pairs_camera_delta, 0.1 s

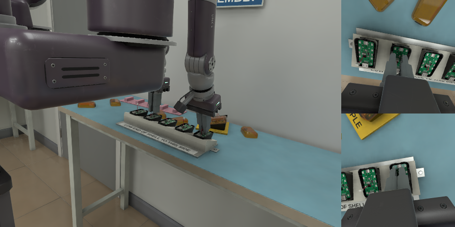R 108 43 703, 15 78 61, 79 28 -55, 5. L -61 -17 824, -7 95 31, 79 24 -56, 11. Base. Camera 302, 8 -95 -30

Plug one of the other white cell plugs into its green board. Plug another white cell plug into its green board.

R: position x=-1 y=+1 z=-1 rotation rx=+3.2 ry=+0.4 rz=-2.1 grip=-5 | L: position x=+0 y=+0 z=+0 | base forward=+0 left=+0 turn_left=+0.0
